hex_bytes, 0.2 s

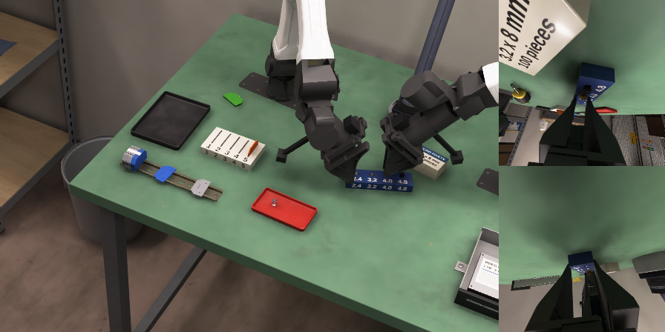R 279 1177 1273, 71 71 -2, 3 0 100, 40. L 365 1168 1277, -65 76 2, -4 -1 -100, 18. Camera 1204, 4 68 74, 100 -6 0

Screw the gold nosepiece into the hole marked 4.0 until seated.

8008008008008008009AD8117F380A54380A4D9C25
